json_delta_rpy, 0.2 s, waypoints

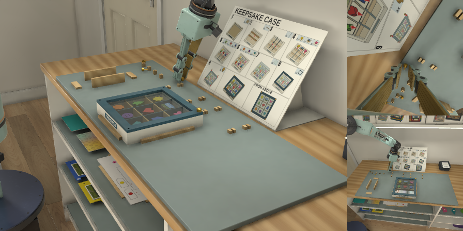R 267 -789 43, 10 33 -94, -96 29 0, 23. Base. Camera -1074 -1293 546, 84 33 -43, 37 -93 0

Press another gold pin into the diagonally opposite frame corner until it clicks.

{"arm": {"position": {"x": 0.0, "y": 0.0, "z": -2.0}, "grip": 0.00}}
